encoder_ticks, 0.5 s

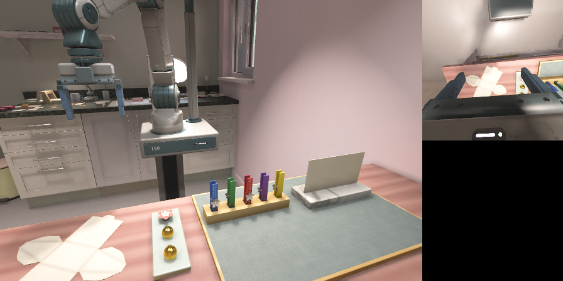R joints 13 9 -17 110 3 61 -31, 431 -200 257, 0 0 -100, 0 100 0, 110. Torso joints 539. Base. Camera 1015 -54 363, -91 25 -33, 27 96 -1
2196,2156,1854,3301,2084,2740,1690,110,539,0,0,2048

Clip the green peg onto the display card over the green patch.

2197,2154,1853,3303,2084,2740,1690,110,539,68,0,2048
